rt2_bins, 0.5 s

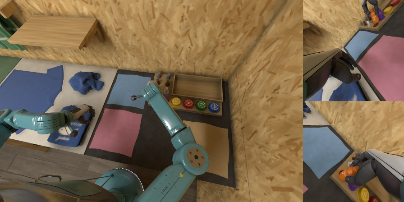R 635 -221 115, 0 1 -100, 99 12 0, 29, tips 15 22 124, 21 66 126, 4 66 126. L 436 72 127, 0 0 -100, -99 14 0, 23, tips 15 -28 124, 21 -66 125, 4 -66 126. Base. Camera 248 -334 781, 46 14 -88, 19 -98 -6

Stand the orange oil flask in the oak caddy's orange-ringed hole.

0 144 127 109 127 129 132 219 128 128 128 128 128 128 128 128 128 128 128 128 128 128 128 194 128 128 128 128 128 128 128 128 128 128 128 128
